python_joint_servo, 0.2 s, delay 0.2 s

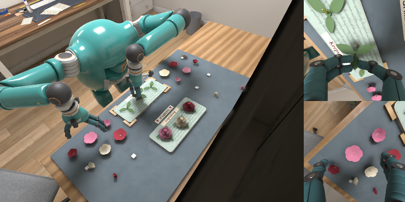R joints 122 100 -70 112 111 -100 -20, 450 -341 79, 1 1 -100, 46 89 1, 126, tips 0 -73 146, 12 71 147, -12 71 147. L joints 144 41 -85 98 -62 79 65, 421 -68 61, -5 -12 -99, 93 -37 -1, 9, tips 0 16 129, 12 -10 130, -12 -11 130. Torso joints 319. Base. Camera 947 -353 715, -52 37 -77, 65 76 -7
right.servo_j([2.133, 1.742, -1.217, 1.957, 1.931, -1.739, -0.344])
right.gripper.move(0.126)
right.move_thumb(0.000, -0.073, 0.146)
right.move_index(0.012, 0.071, 0.147)
right.move_middle(-0.012, 0.071, 0.147)
left.servo_j([2.509, 0.711, -1.478, 1.719, -1.085, 1.387, 1.139])
left.gripper.move(0.009)
left.move_thumb(0.000, 0.016, 0.129)
left.move_index(0.012, -0.010, 0.130)
left.move_middle(-0.012, -0.011, 0.130)
torso.move(0.319)
base.move(0.000, 0.000, 0.000)

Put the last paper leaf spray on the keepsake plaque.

right.servo_j([2.127, 1.744, -1.218, 1.961, 1.928, -1.732, -0.345])
right.gripper.move(0.095)
right.move_thumb(0.000, -0.057, 0.145)
right.move_index(0.012, 0.052, 0.147)
right.move_middle(-0.012, 0.052, 0.147)
left.servo_j([2.497, 0.722, -1.482, 1.731, -1.098, 1.389, 1.111])
left.gripper.move(0.008)
left.move_thumb(0.000, 0.015, 0.129)
left.move_middle(-0.012, -0.010, 0.130)
